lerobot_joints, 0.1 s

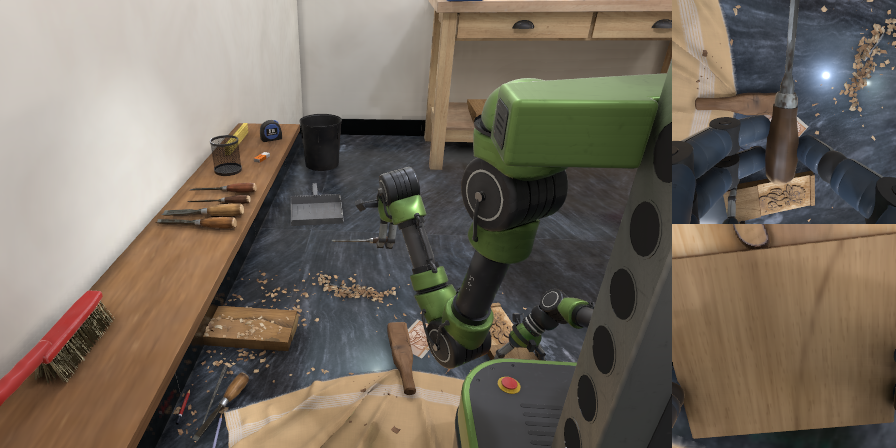R joints -23 10 58 44 -63 78, 465 11 19, 11 2 -99, 23 -97 0, 121, tips 0 -69 145, 12 69 146, -12 69 146. L joints 32 5 137 17 -92 160, 457 419 435, 19 11 -98, 98 9 20, 15, tips 0 16 143, 12 -17 145, -12 -17 146. Torso joints 22. Camera -628 422 1090, 87 10 -49, 10 -99 -2
{"right_j1.pos": -22.7, "right_j2.pos": 10.3, "right_j3.pos": 58.4, "right_j4.pos": 44.0, "right_j5.pos": -63.1, "right_j6.pos": 78.3, "right_grip.pos": 96, "right_thumb_x.pos": 0.0, "right_thumb_y.pos": -68.9, "right_thumb_z.pos": 145.4, "right_index_x.pos": 11.5, "right_index_y.pos": 69.2, "right_index_z.pos": 146.4, "right_middle_x.pos": -11.5, "right_middle_y.pos": 69.4, "right_middle_z.pos": 146.3, "left_j1.pos": 32.3, "left_j2.pos": 5.2, "left_j3.pos": 136.6, "left_j4.pos": 17.3, "left_j5.pos": -91.9, "left_j6.pos": 160.1, "left_grip.pos": 12, "left_thumb_x.pos": 0.0, "left_thumb_y.pos": 15.5, "left_thumb_z.pos": 143.3, "left_index_x.pos": 11.5, "left_index_y.pos": -16.7, "left_index_z.pos": 145.4, "left_middle_x.pos": -11.5, "left_middle_y.pos": -17.0, "left_middle_z.pos": 145.6, "t1.pos": 22.0}

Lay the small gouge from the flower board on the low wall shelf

{"right_j1.pos": -22.7, "right_j2.pos": 10.3, "right_j3.pos": 58.3, "right_j4.pos": 43.9, "right_j5.pos": -63.0, "right_j6.pos": 78.3, "right_grip.pos": 84, "right_thumb_x.pos": 0.0, "right_thumb_y.pos": -41.2, "right_thumb_z.pos": 149.7, "right_index_x.pos": 11.5, "right_index_y.pos": 45.7, "right_index_z.pos": 150.3, "right_middle_x.pos": -11.5, "right_middle_y.pos": 46.0, "right_middle_z.pos": 150.3, "left_j1.pos": 41.0, "left_j2.pos": 10.2, "left_j3.pos": 138.6, "left_j4.pos": 19.6, "left_j5.pos": -97.7, "left_j6.pos": 159.7, "left_grip.pos": 0, "left_thumb_x.pos": 0.0, "left_thumb_y.pos": 6.2, "left_thumb_z.pos": 140.0, "left_index_x.pos": 11.5, "left_index_y.pos": -9.0, "left_index_z.pos": 142.9, "left_middle_x.pos": -11.5, "left_middle_y.pos": -7.4, "left_middle_z.pos": 142.4, "t1.pos": 22.0}
